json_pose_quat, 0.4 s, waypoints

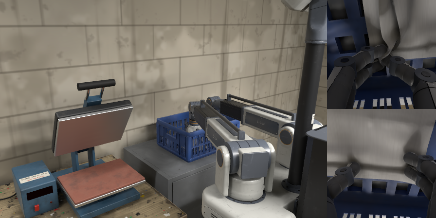R 627 -262 929, 3 -1 -100, 16 -99 1, 62, tips 0 -39 146, 12 38 146, -12 41 147. L 609 -102 930, 3 1 -100, -16 -99 -2, 0, tips 0 8 145, 12 0 146, -12 -2 146. Camera -481 876 1595, 78 -56 -28, -58 -81 -1
{"right": {"position": [0.627, -0.262, 0.929], "rotation": [0.004, 0.997, 0.080, 0.014], "gripper": 0.062, "thumb": [0.000, -0.039, 0.146], "index": [0.012, 0.038, 0.146], "middle": [-0.012, 0.041, 0.147]}, "left": {"position": [0.609, -0.102, 0.930], "rotation": [0.008, -0.997, 0.080, -0.013], "gripper": 0.000, "thumb": [0.000, 0.008, 0.145], "index": [0.012, 0.000, 0.146], "middle": [-0.012, -0.002, 0.146]}}

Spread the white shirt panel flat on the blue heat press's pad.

{"right": {"position": [0.627, -0.260, 0.927], "rotation": [0.002, 0.997, 0.081, 0.015], "gripper": 0.052, "thumb": [0.000, -0.034, 0.146], "index": [0.012, 0.033, 0.146], "middle": [-0.012, 0.036, 0.147]}, "left": {"position": [0.609, -0.102, 0.929], "thumb": [0.000, -0.022, 0.125], "index": [0.012, 0.024, 0.131], "middle": [-0.012, 0.021, 0.132]}}
